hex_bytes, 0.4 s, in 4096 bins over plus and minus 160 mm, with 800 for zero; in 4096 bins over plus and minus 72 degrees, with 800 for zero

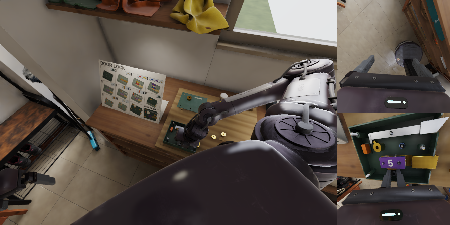R 65 649 245, -24 97 9, 91 25 -33, 14. L -409 432 13, 0 100 0, 86 0 50, 110. Base. Head -30 56. Camera 697, 0 82 57, 100 0 0

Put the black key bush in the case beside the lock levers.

7D6810822800800800F0480D7F9806800800800000800800800800800
